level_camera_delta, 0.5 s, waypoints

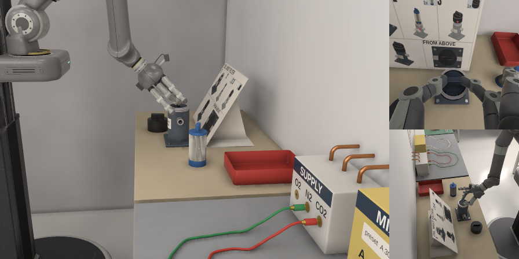R -63 340 1454, 72 69 7, 11 -1 -99, 25, tips 0 -26 175, 30 111 168, 0 23 177, -30 111 168. Base. Camera 508, 1 30 95, 100 -2 0

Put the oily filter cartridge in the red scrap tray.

R500481500500500500485t500528488i500497502m500460479r500487507
